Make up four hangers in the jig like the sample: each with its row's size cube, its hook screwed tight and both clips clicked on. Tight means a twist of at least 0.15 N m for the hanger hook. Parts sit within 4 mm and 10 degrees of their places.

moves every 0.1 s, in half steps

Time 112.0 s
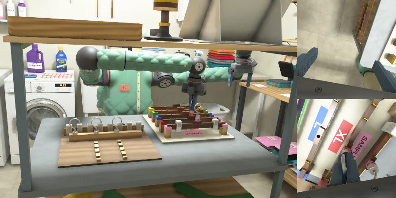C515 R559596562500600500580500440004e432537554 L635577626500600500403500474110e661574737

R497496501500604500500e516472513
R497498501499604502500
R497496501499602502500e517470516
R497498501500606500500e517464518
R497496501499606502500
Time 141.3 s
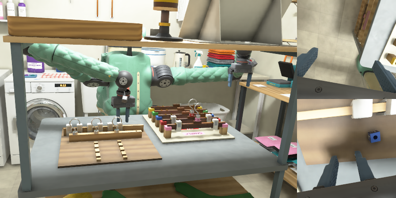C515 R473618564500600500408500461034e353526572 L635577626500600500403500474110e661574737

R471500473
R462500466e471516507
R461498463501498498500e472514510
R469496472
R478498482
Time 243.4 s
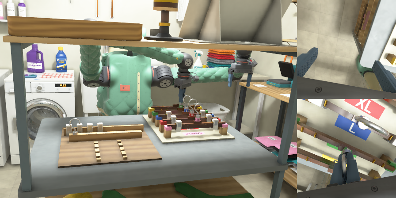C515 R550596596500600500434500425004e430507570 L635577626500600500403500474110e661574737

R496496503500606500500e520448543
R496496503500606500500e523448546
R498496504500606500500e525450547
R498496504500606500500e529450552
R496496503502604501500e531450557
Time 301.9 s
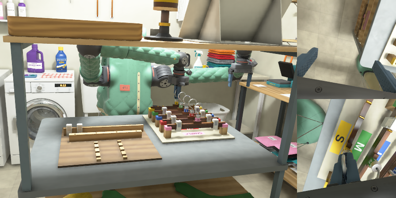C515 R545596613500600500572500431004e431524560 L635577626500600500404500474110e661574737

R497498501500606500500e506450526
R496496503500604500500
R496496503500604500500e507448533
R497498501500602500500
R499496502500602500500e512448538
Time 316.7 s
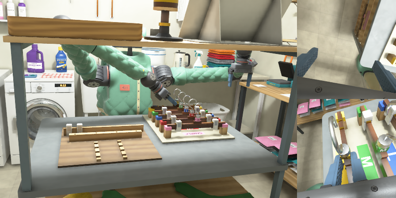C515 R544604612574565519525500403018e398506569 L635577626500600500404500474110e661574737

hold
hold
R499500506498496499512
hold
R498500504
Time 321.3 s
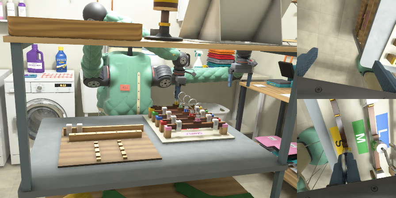C515 R545596612500600500524500403005e432489585 L635577626500600500403500474110e661574737

hold
hold
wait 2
R498498504500490500500e513510493
R498498504500478500500e512518486
R496498503500464500500
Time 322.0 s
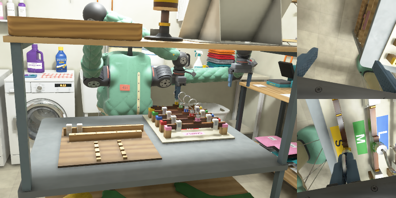C515 R545596613500600500531500405004e432489584 L635577626500600500403500474110e661574737

R497498501500446500500e506542463
R497498501502424501500
R497498501502412501500e506564446
R497498501500442500500
R498498504498478499500
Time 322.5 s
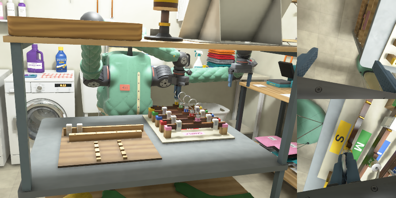C515 R545596612500600501580500440004e431501574 L635577625500600500403500474110e661574737

hold
hold
hold
hold
R497496501500500500526
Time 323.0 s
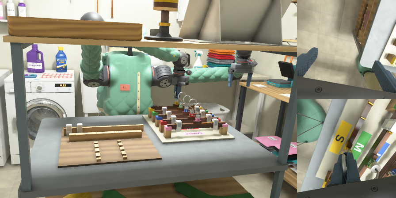C515 R545596613500600500581500442004e431501574 L635577626500600500403500474110e661574737

hold
hold
hold
hold
hold
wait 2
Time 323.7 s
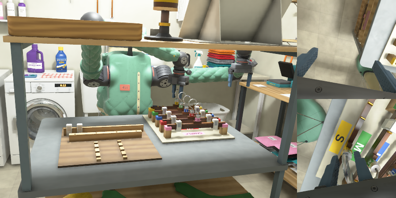C515 R545596613500600500581500442030e431501574 L635577626500600500403500474110e661574737

R497488501
R497470501
R497452501
R497442501e496488512
R496440503503504499500e491488509
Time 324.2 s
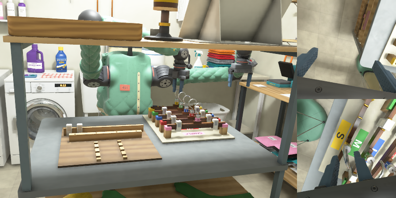C515 R545586613500600500581500441030e429498576 L635577626500600500403500474110e661574737

R494444503507510495500e480498499
R489460503516520486500e459512483
R482484504527536476500e433532469
R478498504532546465500e411542464
R478504504531548460500e402542468
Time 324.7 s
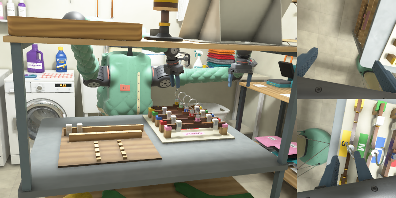C515 R542580613524595517560499420030e411501572 L635577625500600500403500474110e661574736

R480506503527548458500e402532480
R481510501524550454500e405514499
R483510498518544458500e424492516
R485514499512532468500e453476525
R489518499507524474500e480468530
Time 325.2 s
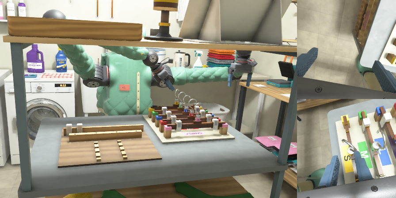C515 R537584613563576516525500403030e388500575 L635577626500600500404500474110e661574737

R491522495505522478500e496462534
R488524496504520480500e506458535
R488530501503514486500e512488507
R492538502501510489500e508546459
R495542497502508492500e503584431
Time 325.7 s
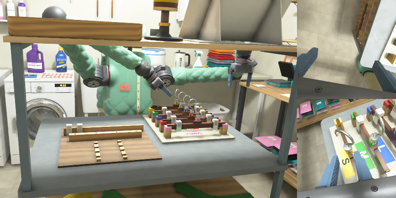C515 R536593612575565508511500401030e386497578 L635577626500600500403500474110e661574737

R496536498500504496500e504582437
R500528500499502497500e512558456
R509520505e524536472
R519516508e534528475
R524518506e540528476
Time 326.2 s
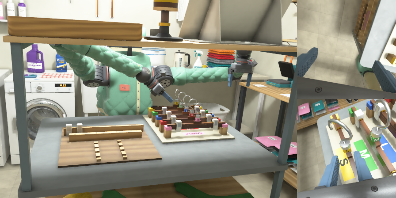C515 R539600612576564507509500400030e389512567 L635577626500600500404500474110e661574737

R523520503e540528476
R520516501e535526480
R512512502
R507508504
R504504505
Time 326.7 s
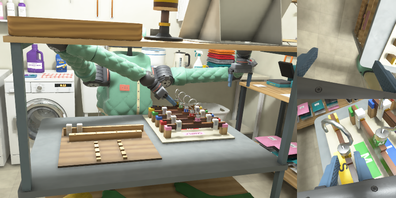C515 R543605613576564507509500400030e395518562 L635577625500600500403500474110e661574737

hold
hold
hold
R497498501500500500482
hold
hold
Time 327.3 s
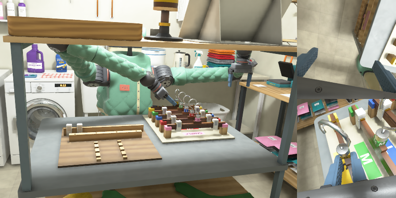C515 R543605612576564507509500400018e396519562 L635577626500600500403500474110e661574737

hold
hold
R499496502500500500493
R499496502500500500504
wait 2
R496498503
hold
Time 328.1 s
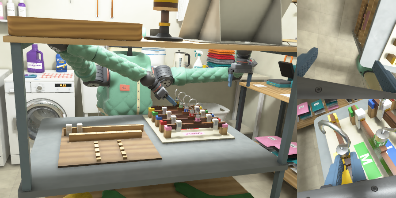C515 R544605612576565507509500400017e396518562 L635577626500600500403500474110e661574737

hold
R498498504500492500500
R499498502500484500500
R499498502500480500500
R497498501500480500500
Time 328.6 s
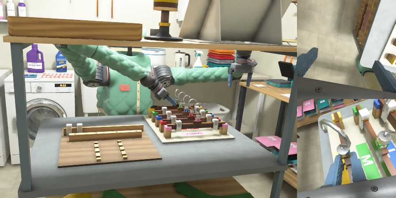C515 R544605613575565515519500402017e397511566 L635577626500600500403500474110e661574737

R497498501500482500500
R498498499498484499500
R498496499498490499500e565406578
Re541452542
Re521488511
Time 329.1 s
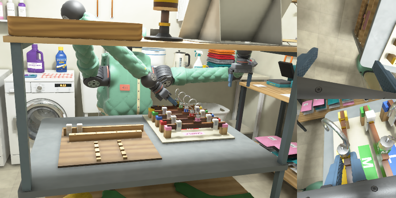C515 R544604612573565523530500405017e407488583 L635577626500600500403500474110e661574737

R497500501500500500500e517498502
Re519496503
hold
R499496502500500500514
hold
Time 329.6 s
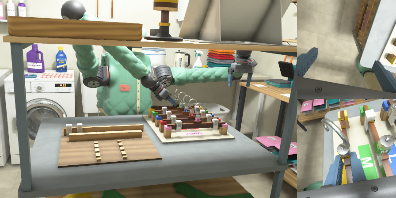C515 R544605612573565524531501405017e408488584 L635577626500600500404500474110e661574737

R496496503498500499500
hold
hold
hold
hold
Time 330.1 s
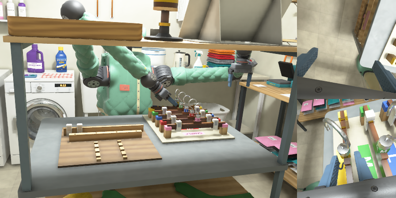C515 R543604612573565523531500405031e407488583 L635577625500600500403500474110e661574737

R493492501
R485486499
R477480497
R470476493
R470474493
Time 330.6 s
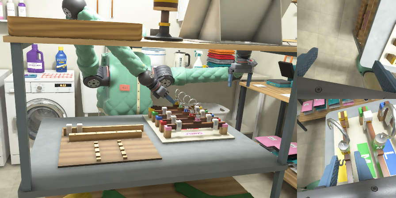C515 R539601610573564523530500405031e406479593 L635577626500600500403500474110e661574737

R475476496
R485464499e520452565
R496450500498498504500e526444579
R503444504496492512500e557430614
R507448508492486519500e584426640
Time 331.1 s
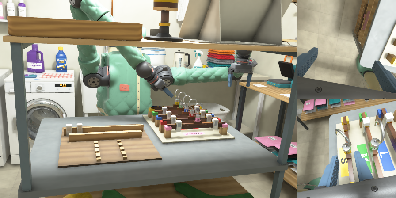C515 R536591610571566524532500405031e409464615 L635577625500600500404500474110e661574737

R509450509490482522500e587440635
R509458509487476529500e593460620
R511470508477466542500e606476604
R516480508468458551500e611490584
R520486509464456551500e600504555
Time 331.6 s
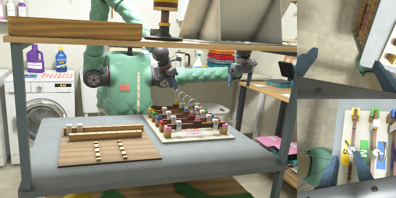C515 R540581612535590525558500418031e433453648 L635577626500600500403500474110e661574736

R520488506462458546500e582510533
R517492502462460537500e569512519
R512504499469470524500e555514500
R504522500481482515500e543516480
R500534500492492507500e530518461
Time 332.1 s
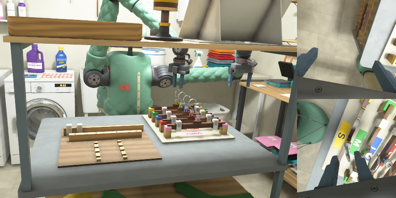C515 R545582613501600502580500440031e447455652 L635577626500600500403500474110e661573736

R499540502496496503500e523520449
R499540502e518522441
R499540502e518522441
R498536504e517522448
R496530503e518520458
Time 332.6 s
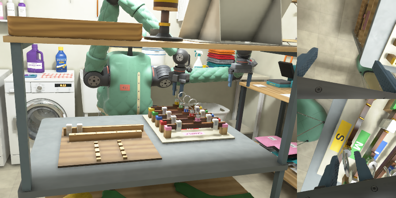C515 R545593613499600500581500442031e449459639 L635577626500600500403500474110e661574736

R496520503e516516470
Re514510482
hold
hold
hold
R497498501500500500469
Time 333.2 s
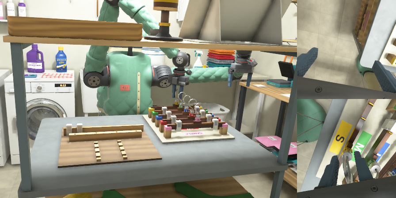C515 R545596613500600500581500441031e449460636 L635577626500600500403500474110e661574736

hold
hold
hold
hold
hold
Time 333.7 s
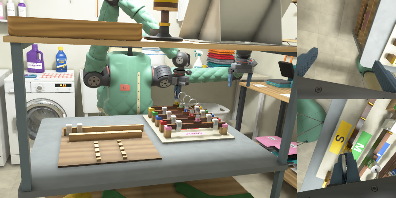C515 R545596613500600500581500441004e449460636 L635577626500600500403500474110e661574736

hold
hold
R497496501500512500500e510508485
R497496501500526500500e508510477
R497498501500548500500e504514468
R497498501500564500500e502516462
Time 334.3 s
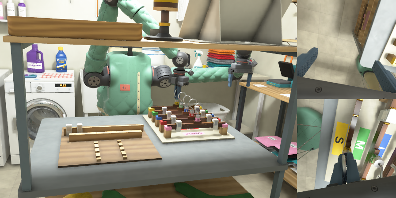C515 R545596613500600500562500422004e448461633 L635577626500600500403500474110e661574736

R497496501500554500500e503514470
R497496501500538500500
R499498502500528500500e519502508
R498498504498526499500
R496496503498528499500
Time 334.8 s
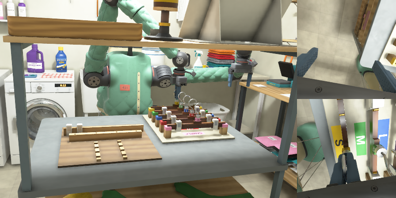C515 R545596613500600500536500407004e448461633 L635577626500600500403500474110e661574736

R496496503500526500500
R497498501502516501500
R497498501502508501500
hold
hold
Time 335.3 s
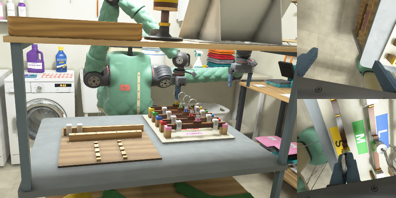C515 R545596612500600500525500403004e449460636 L635577625500600500403500474110e661574736

R496496503500502500537
hold
hold
hold
hold
hold
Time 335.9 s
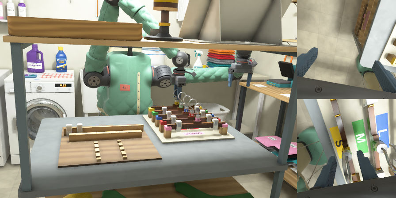C515 R545596613500600500524500403041e449460636 L635577626500600500403500474110e661574736

R499492502
R497476501
R496458503
R496444503
R496438500
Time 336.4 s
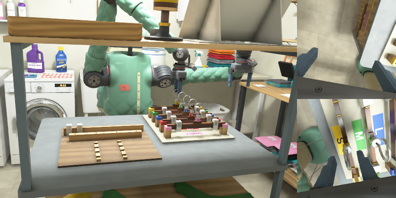C515 R545587613500600500524500403041e445458638 L635577626500600500403500474110e661574736

R484442492
R467454480
R443482463e460500474
R424504448e454504462
R414516441
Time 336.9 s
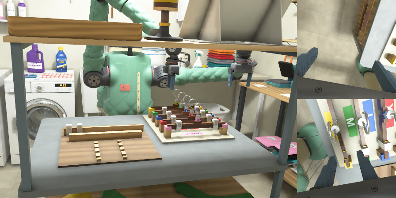C515 R534580605500600500524500403041e431456636 L635577626500600500403500474110e661573736

R411518441e442512447
R412518444e432520432
R414518445e435522438
R412518444e426530431
R414518445e427534434
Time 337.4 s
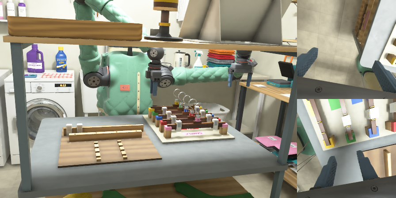C515 R508587587500600500524500403041e409461621 L635577626500600500404500474110e661574737

R413518442e417542431
R415518443499498502500e411554425
R415518443e405560427
R415518443e398572428
R415518443e392586427
